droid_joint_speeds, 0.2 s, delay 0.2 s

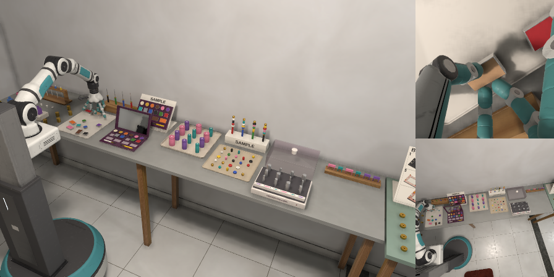R joints -12 65 63 0 52 18, 730 142 36, 0 0 -100, 99 -11 0, 18, tips 0 -17 146, 101 -33 139, 10 14 146, -10 14 146, -103 -33 137. Torso joints 722. Base. Camera -910 -1374 1219, 78 32 -55, 40 -92 4

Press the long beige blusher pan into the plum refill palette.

[0.23, -0.44, 0.83, 0.00, -0.40, -0.31, 0.98, 0.000, 0.000, 0.000, 0.000, 0.000, 0.000, 0.000, 0.000, 0.000, 0.000, 0.000, 0.000, 0.023, 0.006, 0.011, 0.000, 0.000, 0.000, 0.00]
